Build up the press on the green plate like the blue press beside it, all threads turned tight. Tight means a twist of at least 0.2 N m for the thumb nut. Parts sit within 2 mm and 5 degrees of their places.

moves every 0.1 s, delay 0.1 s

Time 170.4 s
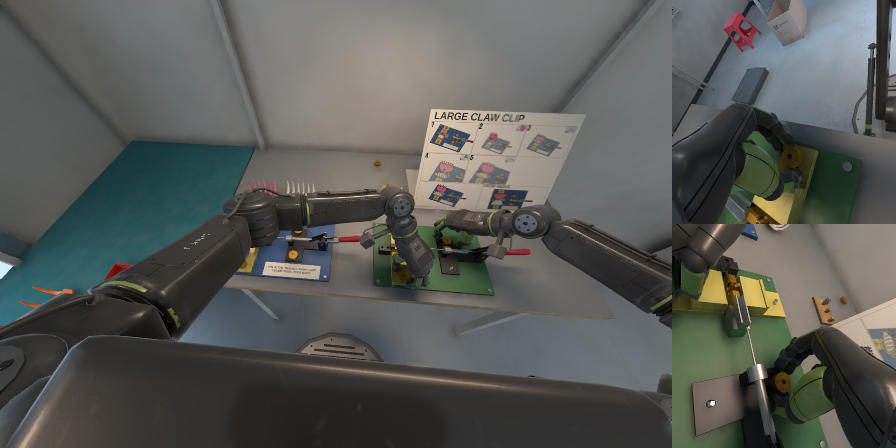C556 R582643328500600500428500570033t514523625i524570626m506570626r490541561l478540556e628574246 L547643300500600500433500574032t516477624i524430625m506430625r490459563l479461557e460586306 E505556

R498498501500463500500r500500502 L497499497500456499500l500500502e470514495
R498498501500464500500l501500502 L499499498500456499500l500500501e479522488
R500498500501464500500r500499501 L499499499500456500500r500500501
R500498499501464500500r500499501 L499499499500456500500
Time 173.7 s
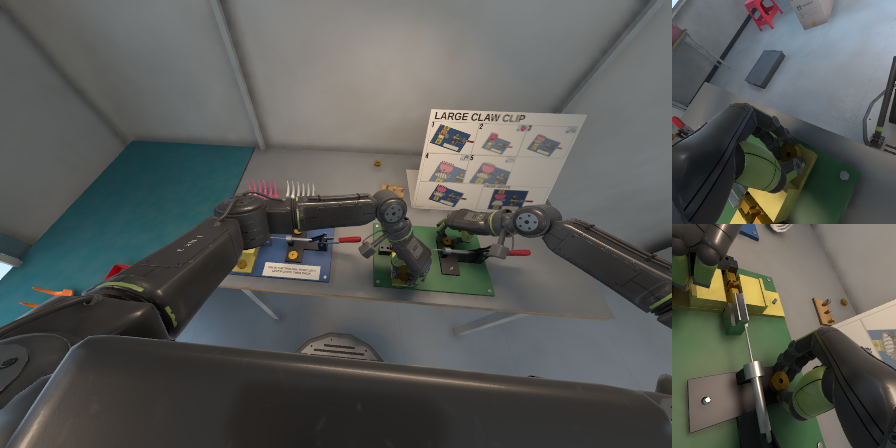C556 R582643328499600501431499572012t506533623i523562625m504558623r490542556l478542551e628574245 L546643300500600499425500566012t527466623i524435626m504444623r490458556l478458551e456587305 E505556

L499498497501514499500
R495498494t520532485i495480492m500490496 Li497524491m501504497
Lt513477490i496522492m499508496
Rt521532485i495478491m500490495 L494499502501500501500t513488495
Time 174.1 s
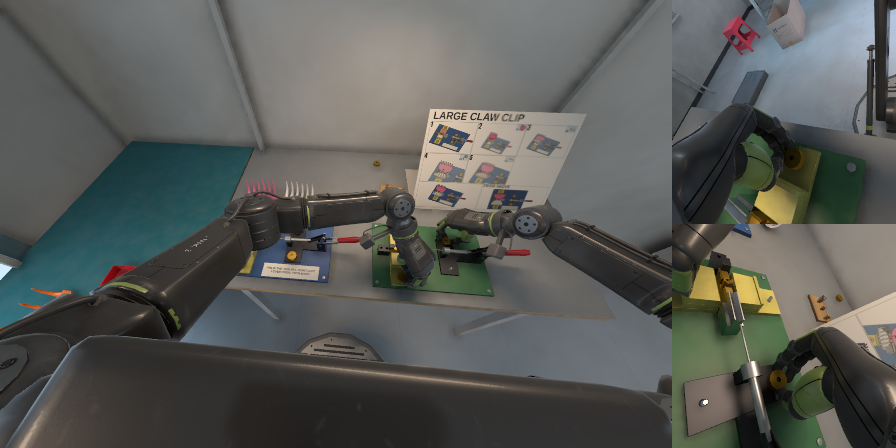C556 R581643328499600502432498573012t508534623i524563626m505559624r490543556l478542551e627574244 L547643299501600499437501578000t505448615i525442624m507443623r490457556l478458551e460587305 E505556

L494499504t511489496i496516494m499513495
Lt511488495i498517493m500515493
Rt514524491i498484494m500492496 Lt511489495i498517493m500514493
Rt502508498i499495499m500497499 Lt509500500i499509496m499508495r500501502l501501502
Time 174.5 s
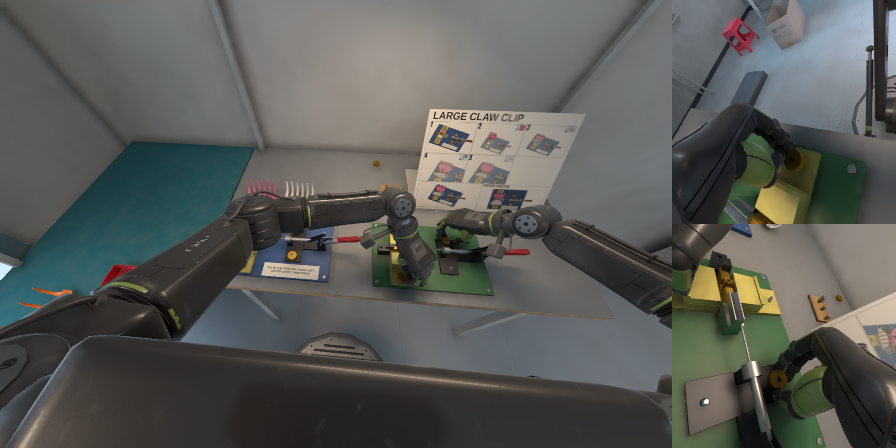C556 R582643328499600502432498573014t511533624i523564626m505559624r490543556l478542551e627574244 L547643299501600499438501578000t508447616i524442625m508442625r490457556l478458551e460587305 E505556

Rt497499500i499501500m500501500 Lt505517506i500496499m498497499r500502506l501503504
Rt498498499i499503500m500503500 Lt505528508i501489500m499490500r500503507l500501505
Rt500495500i499505500m500504500r500500501 Lt505532509i501488501m500490501r500501507l500501504
Rt505492500i500508500m501509500r500497503l500499501 Lt507536509i500490501m499492501
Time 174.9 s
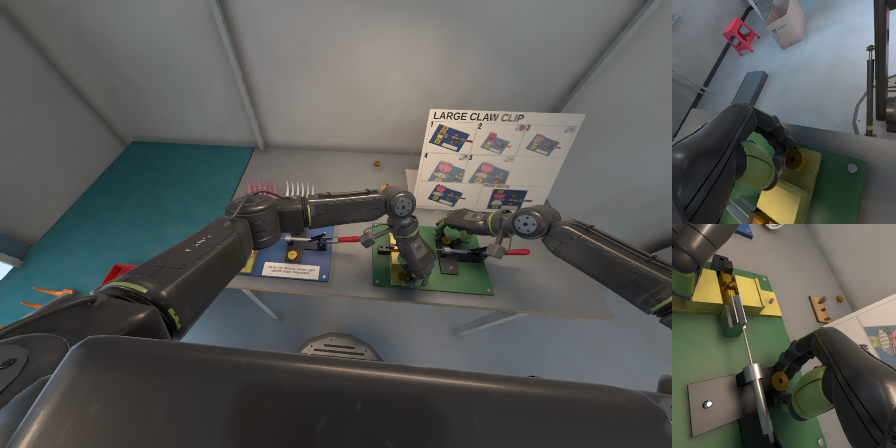C556 R581643328499600501432499574019t507530624i523565626m505562625r490543556l478542551e627574245 L547642299501600499438501578000t508449616i524438624m507437624r490460561l479460555e460586305 E505556

Rt507492501i501504500m501509500r500498506l501498505 Lt509538508i499497501r500500502l500500502
Rt506496501m501507500r500499504l500499504 Lt510541507i499500500m499499500r500500502l500500502
Rt503500500i501499499m501501500r500500503l501498504 Lt513543506r500500501
Rt501502500m500498500r500500502l501498503 Lt516544505
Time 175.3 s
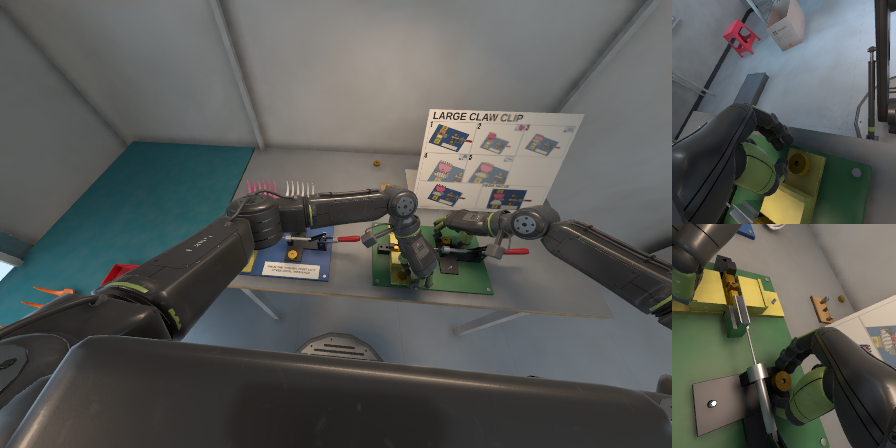C556 R581643328499600501432499573035t514522624i523571626m506573625r490541561l478540555e627574246 L548642299502600499438502579014t508459618i524430626m506430625r490460566l478460558e461586306 E505556

Rl501499503 Lt518545505l501500501
Rr500500502 Lt518545504
R498499500500496499500r500500502 L485507507501494503500t521546503
R499499501499483499500r500500502l500500501 L484508506501477503500t518546502l500501501
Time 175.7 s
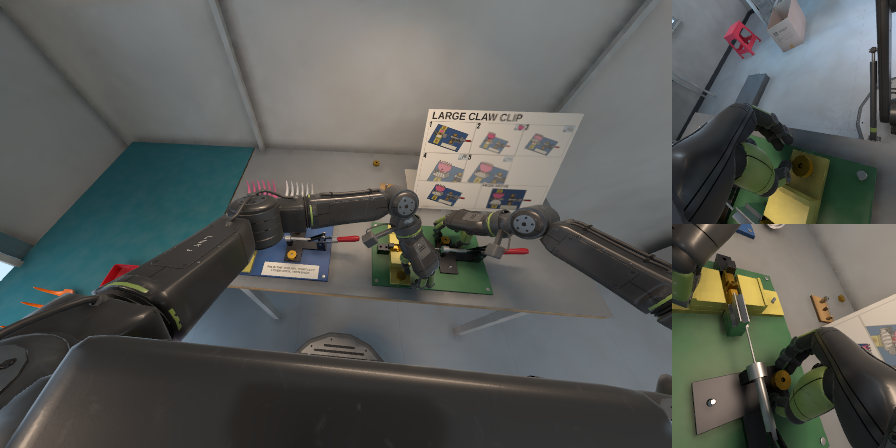C556 R580643328499600500431499573032t515524624i524570625m506570625r490540563l479539558e626574246 L549641299503600499438503578018t510463620i524430625m506430625r490460566l479460559e461586306 E505556

R499498502500469499500r500500502l500500501 L481509506501459504500t518546502
R497498501500463500500l500500501e491508521 L480509504500453504500t517547502e461519493
R497498500500463501500 L482509503500452503500t516548502e469526486
R499498500500462501500 L493507499500452500500t505511500e482528482
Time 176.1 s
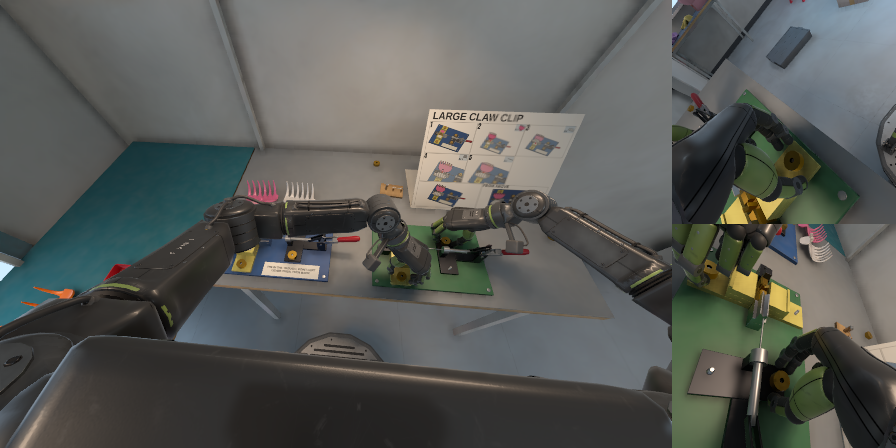C556 R581643328500600500407500537032t515524624i524570625m506570625r490540566l479539559e625577251 L545643300499600500406499535053t523498625i524430625m506430625r490460566l479461560e450590305 E505556

R502498499501462501500 L502499498501452499500t492478501e493525481
R503499498501469500500 L503499498501461499500t490471501
R501499498500484500500 L501498499501479499500t492479499
R499499499 Lt497490499
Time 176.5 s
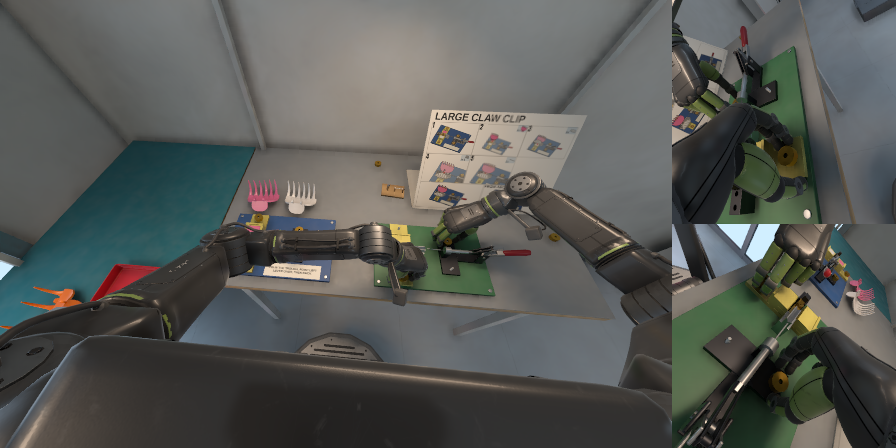C556 R583643328499600500400499492032t515523624i524570625m506570625r490540566l479539559e619580262 L546644299500600499402500479042t518487625i524430625m506430625r490460566l479461560e446601297 E505556

R499499500500500499500
Lt500498500
hold
hold
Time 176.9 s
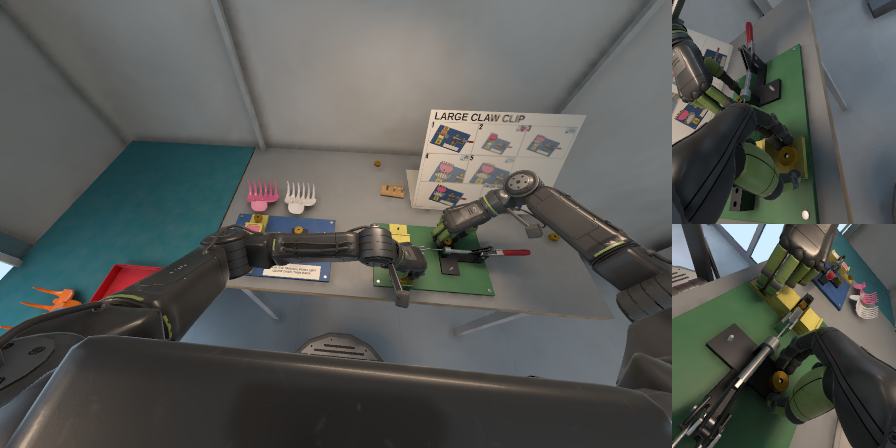C556 R583643328500600500401500488032t515523624i524570625m506570625r490540566l479539559e619580263 L546643299501600500403500474032t515477625i524430625m506430625r490460566l479461560e446602296 E505556

hold
R500500498 L500500499
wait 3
Rt500505500i500496500m500496500 Lt500495500i500505500m500505500
hold
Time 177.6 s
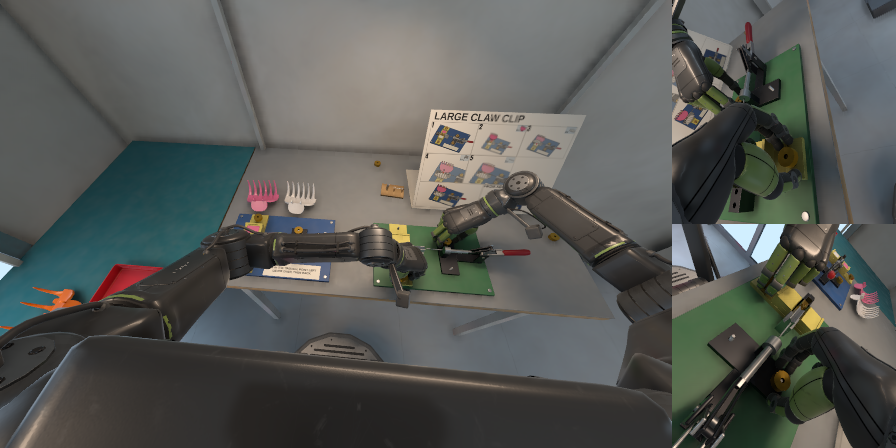C556 R583644328500600500401500488032t515523624i524570625m506570625r490540566l479539559e619580263 L546644299500600500403500474032t515477625i524430625m506430625r490460566l479461560e446602296 E505556

Ri500496500m500496500 Lt500495500i500505500m500505500
Rt500504500i500496500m500496500 Lt500495500i500505500m500505500
Rt500504500i500496500m500496500 Lt500495500i500505500m500505500
Rt500504500i500496500m500501500 Lt500495499i500503499m500502499
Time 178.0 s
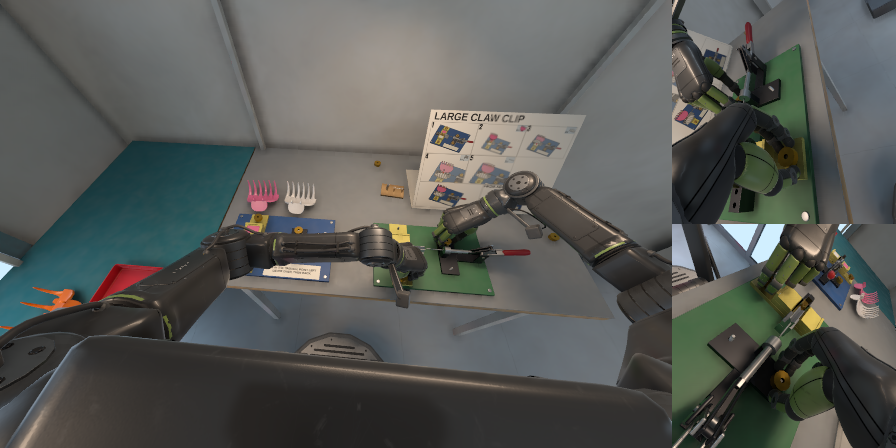C556 R583643328500600500401500488022t515528624i524566625m506566625r490540566l479539559e619580263 L546644299500600500403500474022t515472625i524435626m506435626r490460566l479461560e446602296 E505556

Rt500503499i500499500m500498499 Lt501482494i499508497m500508496r500500498l500499498
Rt502517495i499493498m500491497r500500498l500501499 Lt503470488i498514495m499514493r500500497l501500497
Rt503524491i498489496m500487495r500500497l501500497 Lt504466485i497516494m499516492l501500497
Lt504466485i497517494m499518492r500500497l501499497
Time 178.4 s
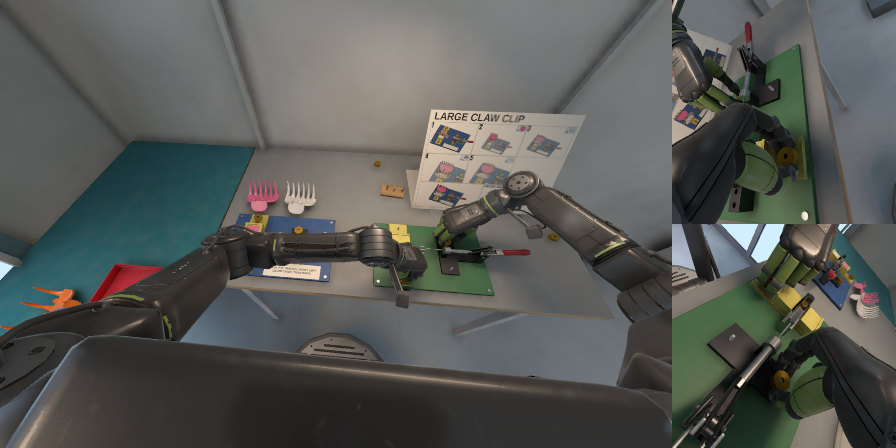C556 R583643328500600500401500488018t515531624i524564625m506565625r490540565l479539559e619580263 L546644299500600500403500474017t515469624i524438625m506436625r490460564l479461558e446602296 E505556

R499498499500504500500t502523491i498488496m500488495r500500497l501501497 L500499500500504500500t503470487i497515494m500516493r500500497l501499497
R499498499500512500500r500500497l501500497 L499499500500513500500t503467485i497517494m500518492
R499498499500518500500l500500498 L499499500500519500500t502467485i497516494r500500497l500500498
R499498499500520500500m499487495r500500497l500500498 L499499500500522500500l500500498
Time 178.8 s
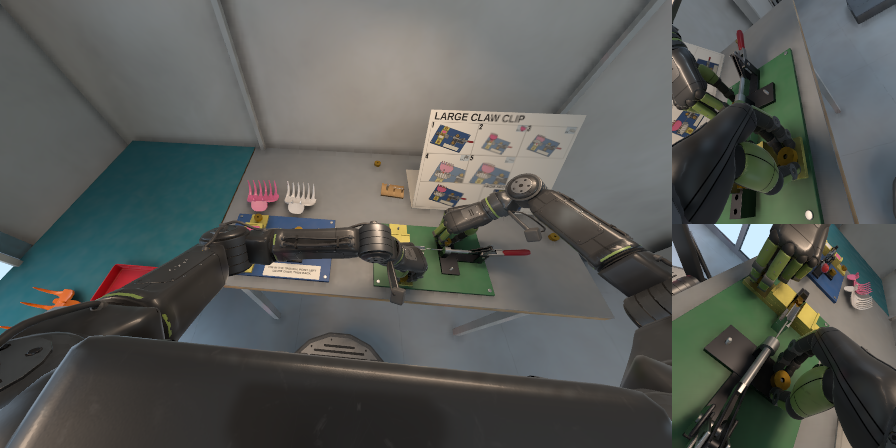C556 R583644328500600500400500500017t514532624i524563625m507565625r491540561l479539555e620580261 L546644299500600500401500486016t518469624i524438625m506437625r490460561l479460555e445601297 E505556

R499498499500521499500t505526490i498488496m499485494l500500498 L500499500500522500500t499467485m500516493r500499497l500500498
R499498499501522499500t508530488i497487495m499483493r499501497l500501498 L500499499500522500500
R499498499501522500500t510533486i497486495m499481492 L499499499500522500500m500513494l500499498
R499498499500521500500t512533485l500501499 L499499498500523500500t495467485i497518493r499499499
